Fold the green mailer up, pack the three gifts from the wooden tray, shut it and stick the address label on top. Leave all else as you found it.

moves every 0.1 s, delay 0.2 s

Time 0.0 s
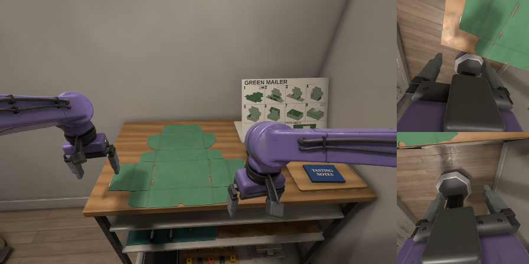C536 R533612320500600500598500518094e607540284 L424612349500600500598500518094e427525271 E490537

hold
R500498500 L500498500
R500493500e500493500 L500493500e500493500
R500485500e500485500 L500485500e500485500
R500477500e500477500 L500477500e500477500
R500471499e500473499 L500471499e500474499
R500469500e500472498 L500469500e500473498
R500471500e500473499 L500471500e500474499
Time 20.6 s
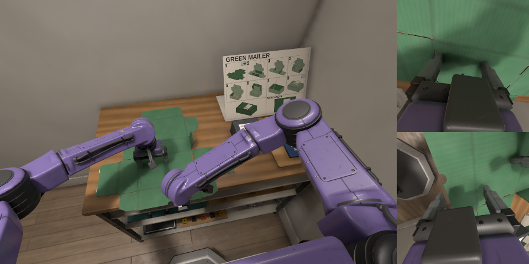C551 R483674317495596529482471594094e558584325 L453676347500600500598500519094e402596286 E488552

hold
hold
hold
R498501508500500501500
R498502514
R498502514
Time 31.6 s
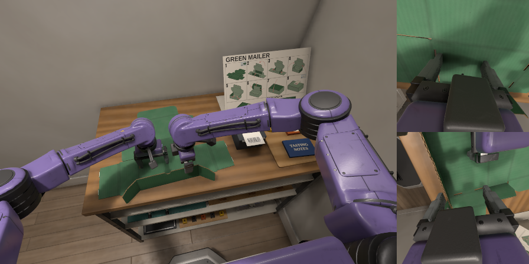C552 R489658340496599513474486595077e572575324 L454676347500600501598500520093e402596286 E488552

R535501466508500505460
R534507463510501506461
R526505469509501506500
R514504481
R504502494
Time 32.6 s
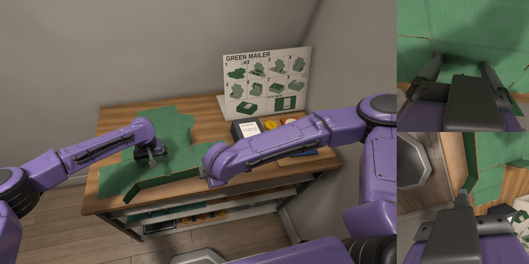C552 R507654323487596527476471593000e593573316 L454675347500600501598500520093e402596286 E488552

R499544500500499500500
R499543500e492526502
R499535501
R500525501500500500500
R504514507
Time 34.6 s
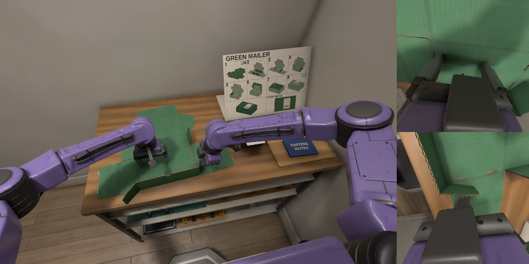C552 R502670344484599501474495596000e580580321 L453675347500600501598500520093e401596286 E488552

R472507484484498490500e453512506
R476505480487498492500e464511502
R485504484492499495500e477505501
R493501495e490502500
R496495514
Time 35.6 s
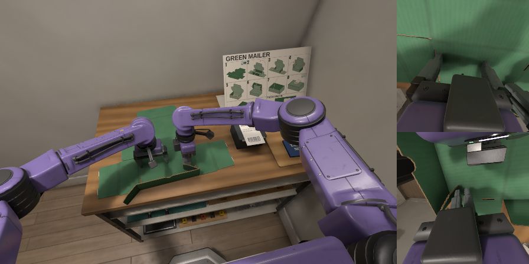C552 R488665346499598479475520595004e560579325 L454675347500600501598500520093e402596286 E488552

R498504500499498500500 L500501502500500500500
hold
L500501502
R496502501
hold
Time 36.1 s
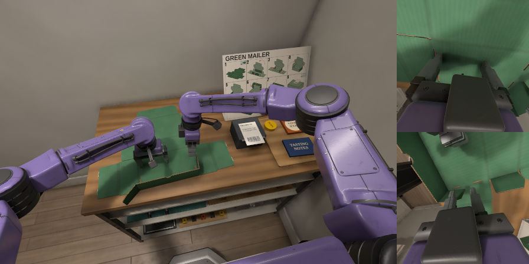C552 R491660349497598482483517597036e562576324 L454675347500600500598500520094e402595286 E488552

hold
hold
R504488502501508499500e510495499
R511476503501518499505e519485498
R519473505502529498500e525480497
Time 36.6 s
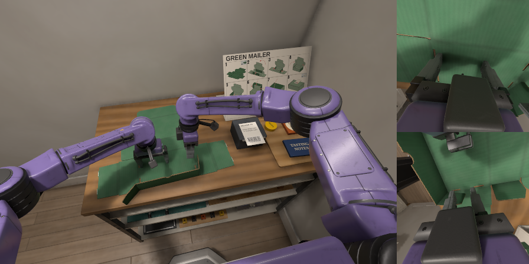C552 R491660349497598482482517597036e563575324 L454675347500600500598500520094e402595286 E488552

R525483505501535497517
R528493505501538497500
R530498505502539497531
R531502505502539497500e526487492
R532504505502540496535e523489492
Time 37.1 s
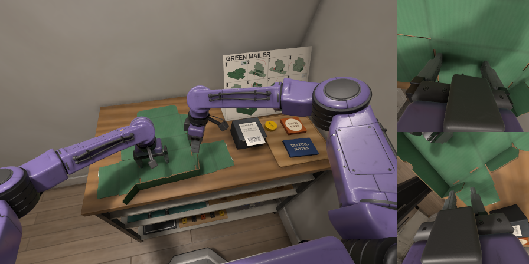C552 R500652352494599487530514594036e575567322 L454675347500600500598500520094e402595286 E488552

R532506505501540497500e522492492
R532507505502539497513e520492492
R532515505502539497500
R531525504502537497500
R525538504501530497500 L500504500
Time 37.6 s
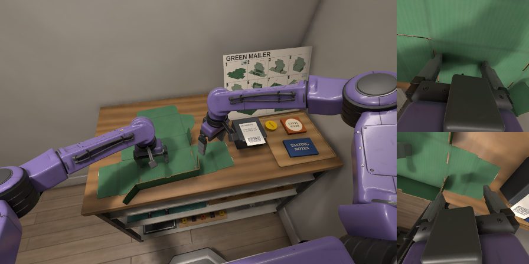C552 R515654354493600495580508560094e585562318 L454675347500600500598500520094e402595286 E488552

R517547504500520498500e497519504 L500506500
R509546503500511499500e493523506 L500509500
R504538502e493520505 L500511500
R501523502e493512504
R500513502e496506502
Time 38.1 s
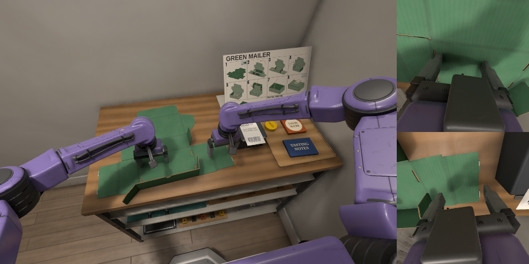C552 R523671356495600499596505527094e584569320 L454675347500600500598500520094e402595286 E488552

R499505502e500502500
Re500501500
hold
hold
hold
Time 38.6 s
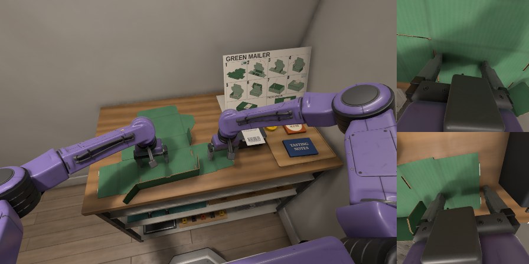C551 R524675356496600500596504526094e583570321 L454675348500600501598500520094e402595287 E488552

R493502500
R489501498
R488501498
R493500500
R495496500
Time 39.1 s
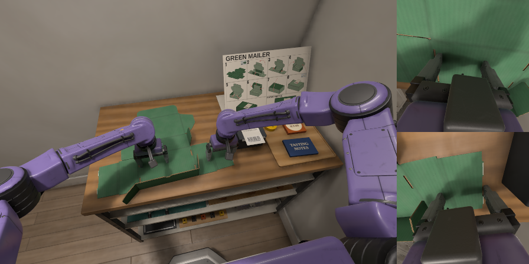C551 R522675355496600500596504527094e581570321 L454675348500600501598500520094e402595287 E488552

R495490500
R494485500
R493484499499500502500
R491485499499500504500e510496496
R489484498498500506500
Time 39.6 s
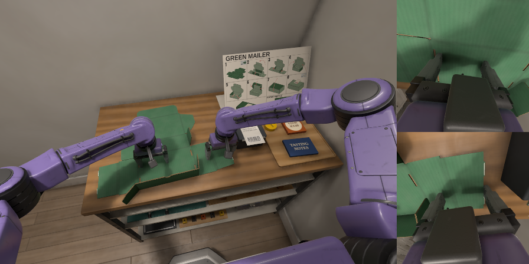C551 R521671355496600500596504526094e581567321 L453675348500600500598500520094e402595287 E488552

R486482497497500509500
R481479496497500511500
R474478494496500513500
R470480493496500514500
R475489494496499511500
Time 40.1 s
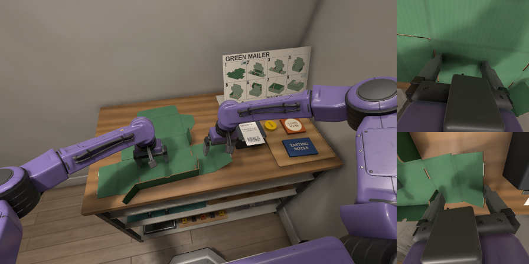C551 R516662354486599497596514526094e586565319 L453675348500600501598500520094e401596287 E488552

hold
R493505499
R497508501499500502460
R507514504501500494460
R517519507503500487460e487498505
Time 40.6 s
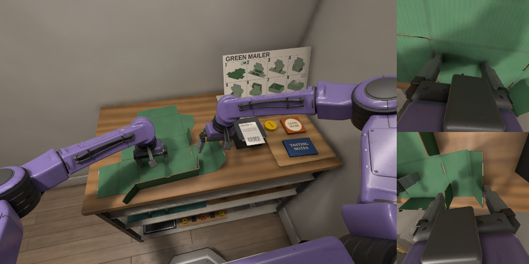C551 R512657353480598495594521526091e587564319 L453675348500600501598500520094e402596287 E488552

R516520506503500488461e488501505
R508516504501500494500e497505502
Re500507501
R497515501499500502478
hold
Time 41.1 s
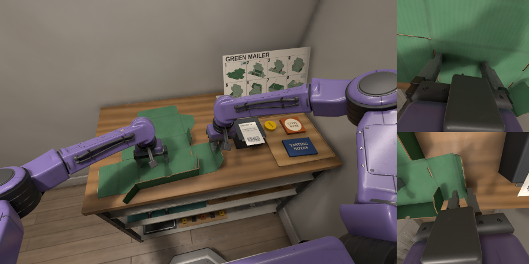C551 R518659355495600500596505526022e583562320 L453675348500600501598500520094e402596287 E488552

hold
hold
R500515502
R498504501502500500500
R493492500506500499500
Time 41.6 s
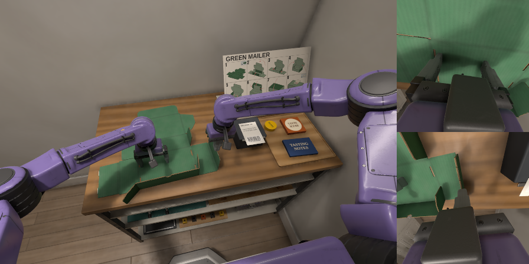C551 R517658355493600499596507526000e584562320 L454675349500600501598500520094e402596288 E488552

R487481498509500498500
R481473496509500497500e489477498
R477474495507501493500e477477501
R474478495505501490500e465479504
R470483494504501489500e456480504
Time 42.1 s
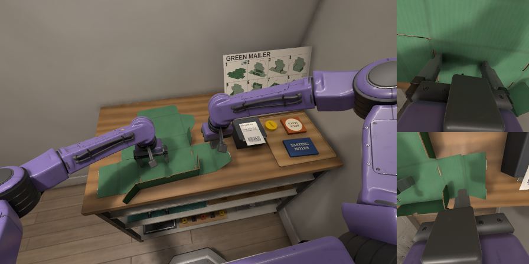C551 R511650353497599510596500526000e580554319 L454675348500600501598500520094e402595287 E488552

R472485494502501491531e461484502
R488488498499500501500e496495499
R504489504496499511537
R505491506493499514500
R491494503491499509510 L500510500
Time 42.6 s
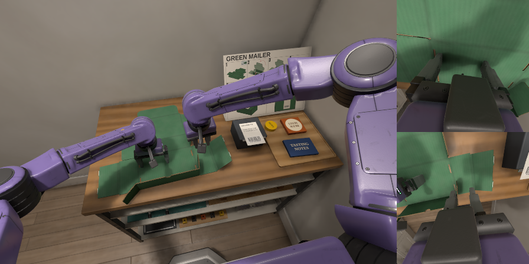C551 R504643350502599512596495526043e573549319 L455675348500600501598500520094e403595287 E488552

R468503499492499500500 L499502501500497500500
R453515495493500495508e449511512 L498492501500494500484
R450529492496500495500e444519512 L497473496500494500500e489487497
R457539490e452526510 L497454489500496500477e481478494
R471547491e464529507 L497445481501499500500e476473490
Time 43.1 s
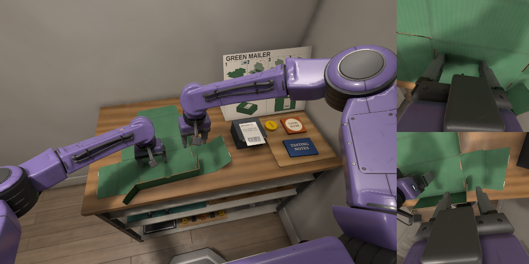C552 R491645348499600500596501526061e563554320 L454672346500600500597500525078e401593285 E488552

R483552494e473532505 L496448474502500500483e474473486
R492555498e481534504 L493463466504500500500e470481479
R497554500e486533503 L491480457505500500486e467489472
R500542501 L489495451507500500500
R501528500 L489501448508500500485
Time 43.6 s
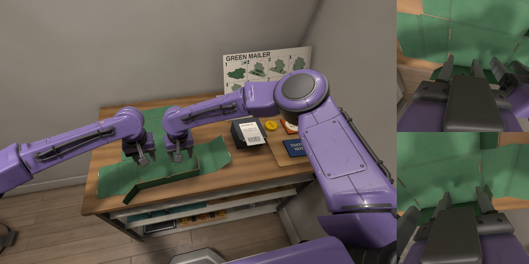C552 R482668346500600500596500527061e550568323 L451653334500600505597499526029e388584277 E488552

R501518500 L489503448508500501500
R501516500 L490503447508500501486e474502461
R501512500500500500500 L490503448508499500500e476504458
L490504452508499500500e479505458
L493504469
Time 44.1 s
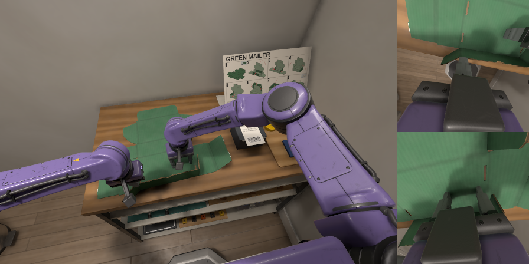C551 R482676347500600501596500527061e547573324 L446654312499598519597496525000e374584261 E488552

hold
hold
hold
hold
L499501502
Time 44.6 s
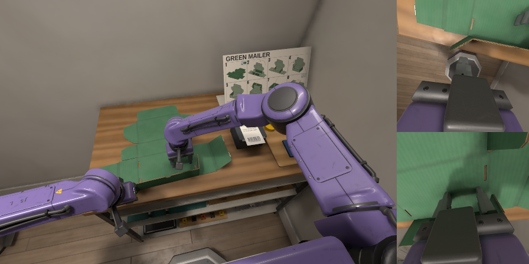C551 R482675347500600501596500527061e547573324 L444654303499597523596495526000e371584254 E488552

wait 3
L499501503
L499502504
hold
L499502503
hold
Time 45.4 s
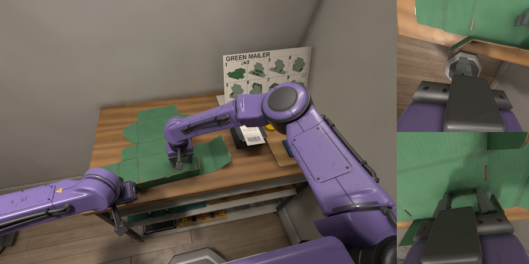C551 R482675347500600501596500526061e547573324 L444654304499597523596495526000e371584254 E488552

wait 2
R500502500
R500491500500500500504 L500500505500500500520
R502473501e510481500 L504498521497500500500
R504454501500500501500e517473500 L508495538493501500537
R507441502e521466498 L512492550490501500500
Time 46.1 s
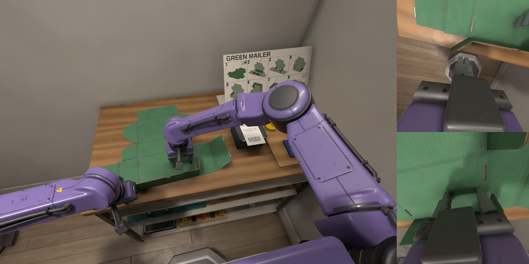C552 R482672346500600500596500526065e549570323 L444654305499597522596495526020e372584254 E488552

R511438503499500501507e523464496 L513492555489500500520
R520442505499500501500e531466494 L513492556490500499500
R532452507499500503511e543474493 L511495554490500499516
R549474510498500505500e557488492 L511504550492500499500
R562494513498500507511e566502490 L510517545494500500510
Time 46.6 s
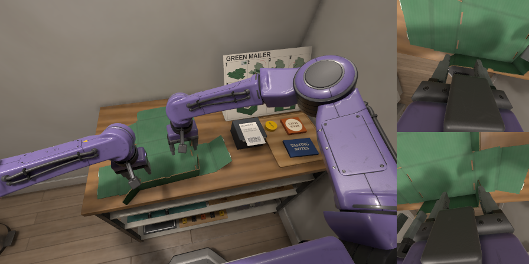C552 R489647348498600500596502526083e562555321 L449651329500600506597498526075e385582274 E488552

R567510514497500508500e565513488 L508532536497500500500
R562518513497500507500e558519486 L505542527499500500509
R546526509498500505500 L503548521
R528533505 L501547517e522525509
R513537503500500501500 L500538512e516521504
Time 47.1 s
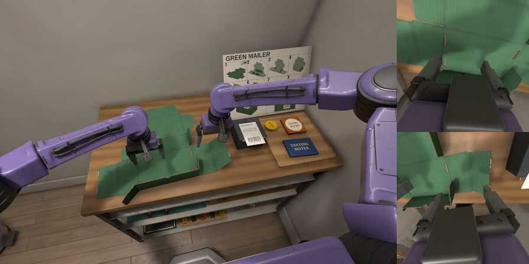C552 R515649354486599497595514526094e588560316 L452664345500600499597500526094e398589284 E488552

R506535502 L499527505
R503524501 L499519501
L500516499
R500502500 L500513499
hold
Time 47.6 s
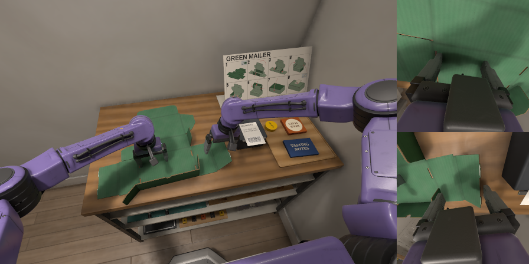C552 R519662355485599497595515526094e588566318 L453675349500600500597500526094e403595287 E488552

hold
hold
hold
R491500500499500501500
R483498499498500503500
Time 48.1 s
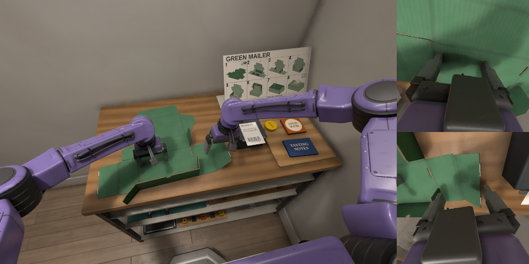C551 R519662355486599497595515526094e588566318 L453675349500600500597500526094e403595287 E488552

R477494498497500506500
R477491498497500508500e501504500
R484492499
hold
R498500502499500501500
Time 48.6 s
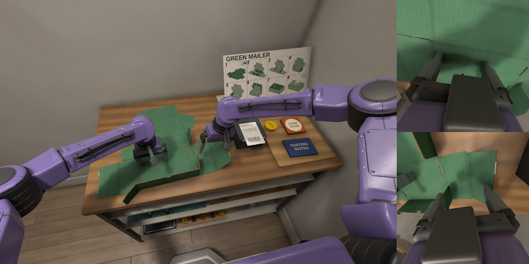C551 R511659353478597494594523526094e587567319 L453675349500600500597500526094e403595287 E488552

R502503502500500499460
R513511505502500491460
R523518508504500483460
R520516508504500485460
R510509506502500492466
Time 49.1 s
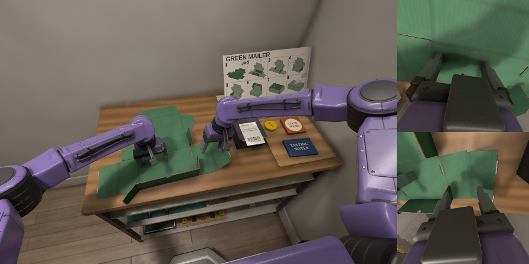C551 R514661354486599496595515526054e584566320 L453675349500600500597500526094e403595287 E488552

hold
R500501502500500499481
hold
hold
hold
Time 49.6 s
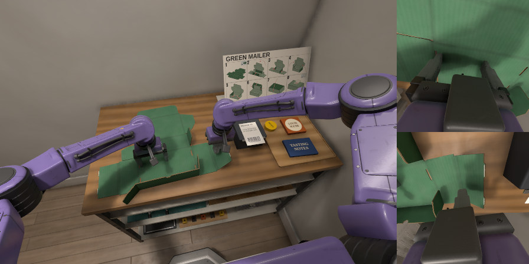C551 R517663355494600498596507526000e582565320 L453675349500600500597500526094e403595287 E488552

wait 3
R500502502
hold
hold
R503489503499500501514
R508477505498500503526e518494492
R517477508497500509500
R526489509495500515510
R530501510494500519500
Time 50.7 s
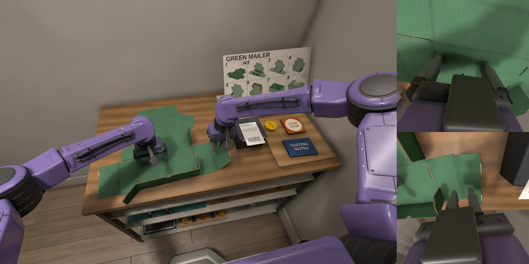C551 R520657356489599497596511526026e588563318 L453675349500600500597500526094e403595287 E488552

R527508509494501519500
R514517506496501513500
R501524502
R491529500
R489528499e491514507
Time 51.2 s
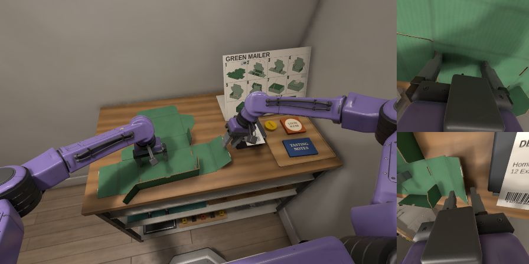C551 R528661358467594490591535524036e600571312 L453675349500600500597500526094e402595287 E488552

R488518499e492508505
R487505498e494503504
R485494499501500499500
R485491498501500497500
R484491498502500494500
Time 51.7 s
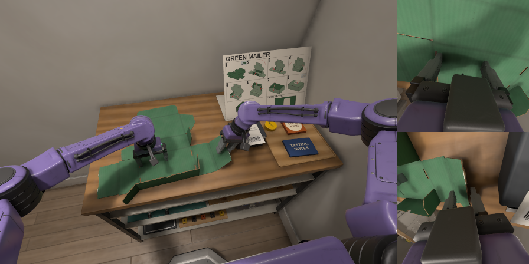C551 R523667357467594491591534524036e596574314 L453675349500600500597500526094e403595287 E488552

R484493498502500490500
R487498498504500483500
R492501500505500479500
R496502501504500483500
hold
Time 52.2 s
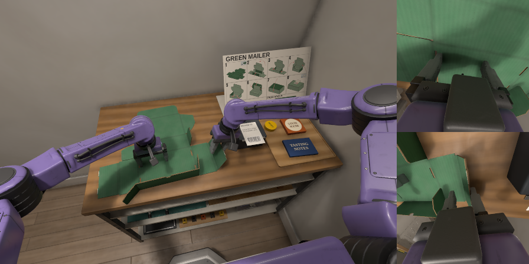C551 R517664355486599496596515525036e586566319 L453675349500600500597500526094e403595287 E488552

hold
R501502502500500500464
R500502502
hold
hold
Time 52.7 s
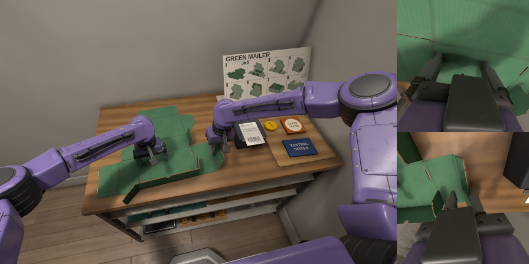C551 R517664355493600498596507525003e582564320 L453675349500600500597500526094e403595287 E488552

hold
hold
hold
hold
R497490502503500499500e502494498
R493477501506500499500e503485496
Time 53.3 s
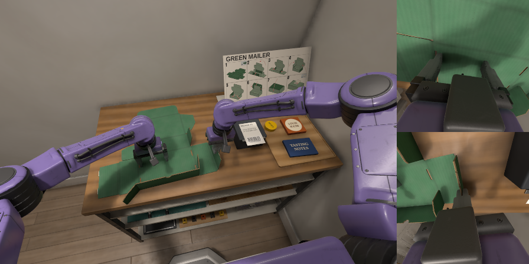C551 R517664355492600498596508526002e582564320 L453675349500600500597500526094e403595287 E488552

R487469499509500498500e497477496
R481469498510500497500e490474497
R476474497510500494500e478475500
R472478496508500492500
R469483495507501491500
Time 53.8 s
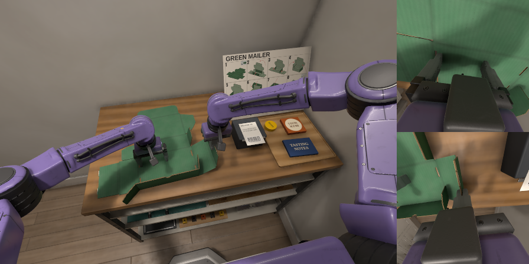C551 R512652353499600506597499526002e578555320 L453675349500600500597500526094e403595287 E488552

R469487495505501492500
R477493497504500496500
R487498500503500499500
hold
hold
